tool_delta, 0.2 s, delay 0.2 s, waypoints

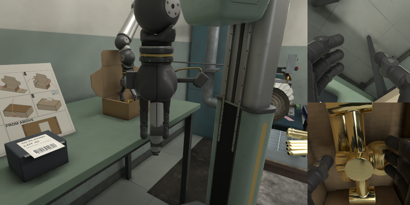R -122 286 978, 3 100 -2, 86 -4 -52, 72, tips 0 -46 145, 23 43 147, 0 44 147, -23 45 147. L 6 173 347, 1 100 0, 3 0 -100, 42, tips 0 31 145, 23 -28 147, 0 -29 147, -23 -28 147. Base. Camera 336, 1 28 96, 100 -2 0

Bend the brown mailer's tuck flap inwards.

R500502469t500501500i500500500m500499500r500498500 L500500500500500500499t500501500i500500500m500501500r500500500 B500500501
